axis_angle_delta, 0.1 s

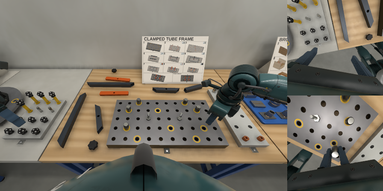R 369 -277 955, 0 0 -100, 70 -71 0, 23. L 320 431 1054, 0 0 -100, -44 -90 0, 110. Base. Head 0 45. Camera 111 0 1351, 71 0 -71, 0 -100 0

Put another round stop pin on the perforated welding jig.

right position: -0.3 0.4 -1.9; rotation: 0.97 0.20 -0.15 0.3; gripper: 0.0
left position: 0.0 0.0 0.0
base: 0.0 0.0 0.0
head: -0.1 0.0
